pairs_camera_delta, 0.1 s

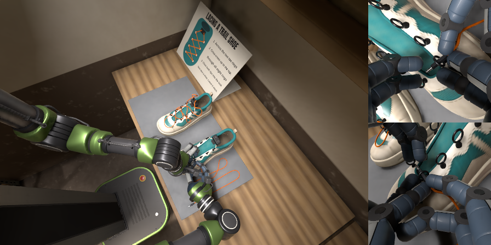R 49 179 708, -7 -63 78, 97 14 20, 0, tips 0 -7 146, 12 4 145, -12 -21 98. L 38 142 720, 50 -6 86, -34 90 26, 14, tips 0 16 129, 12 -15 130, -12 -15 130. Base. Camera 800, 0 -41 -91

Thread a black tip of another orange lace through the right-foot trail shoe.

R: position x=+0 y=-1 z=+2 rotation rx=-0.1 ry=+0.1 rz=+0.0 thumb thumb_x=+0 thumb_y=+2 thumb_z=-1 index index_x=+0 index_y=-4 index_z=-2 middle middle_x=+0 middle_y=-1 middle_z=+0 | L: position x=-1 y=+0 z=+1 grip=+1 thumb thumb_x=+0 thumb_y=+0 thumb_z=+0 index index_x=+0 index_y=+0 index_z=+0 middle middle_x=+0 middle_y=+0 middle_z=+0 | base forward=+0 left=+0 turn_left=+0.0
